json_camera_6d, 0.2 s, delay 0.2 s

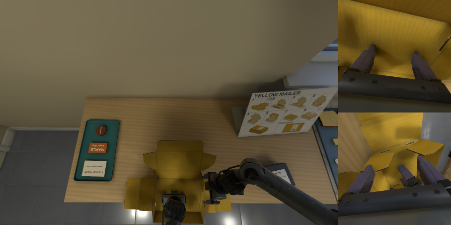R 172 361 741, -28 53 80, -2 83 -56, 94. L 23 420 810, 0 21 98, -100 -1 1, 79. Base. Head 0 69. Camera 1763, 0 -36 -93
{"right": {"position": [0.172, 0.361, 0.741], "rotation": [0.960, 0.175, 0.220, -0.025, 0.831, -0.555], "gripper": 0.094}, "left": {"position": [0.023, 0.420, 0.810], "rotation": [-0.015, 0.978, -0.208, -1.000, -0.014, 0.006], "gripper": 0.079}, "base": [0.000, 0.000, 0.000], "head": [0.002, 1.200]}

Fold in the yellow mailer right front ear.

{"right": {"position": [0.172, 0.402, 0.740], "rotation": [0.961, 0.150, 0.233, -0.025, 0.884, -0.467], "gripper": 0.094}, "left": {"position": [0.022, 0.424, 0.820], "rotation": [-0.017, 0.980, -0.199, -1.000, -0.016, 0.006], "gripper": 0.079}, "base": [0.000, 0.000, 0.000], "head": [0.004, 1.200]}
